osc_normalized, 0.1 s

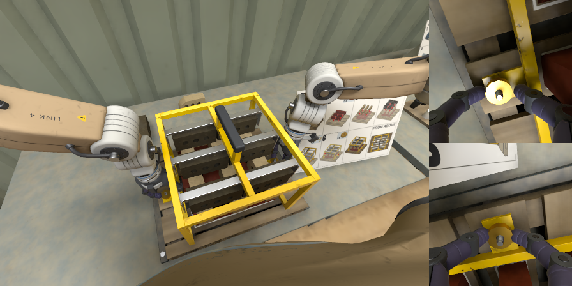R 338 -329 70, 1 8 -100, -96 27 2, 22, tips 0 -20 145, 0 18 146. L 335 52 70, -1 -7 -100, -23 -97 7, 31, tips 0 23 146, 0 -25 146. Base. Camera 87 -24 617, 57 -19 -80, -31 -95 0

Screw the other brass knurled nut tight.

[0.000, 0.000, 0.000, 0.000, 0.000, 0.000, 0.89, 0.000, 0.000, 0.000, 0.000, 0.000, 0.000, 0.000, 0.000, 0.000, 0.000, 0.000, 0.000, 0.45, 0.000, -0.006, 0.005, 0.000, 0.019, -0.002, 0.000, 0.000, 0.000]
